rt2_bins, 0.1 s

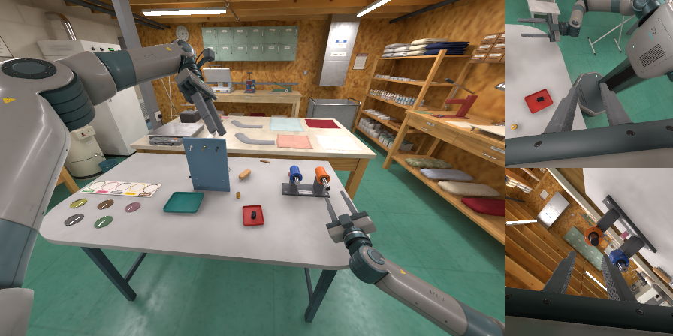R 678 -258 138, 100 2 0, -2 81 -59, 50. L 607 167 422, -50 -50 -70, -86 20 47, 44. Base. Camera 144 10 586, 84 10 -53, 11 -99 0

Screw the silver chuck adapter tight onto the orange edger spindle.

0 128 128 128 128 128 128 156 128 128 128 128 128 128 168 128 128 128
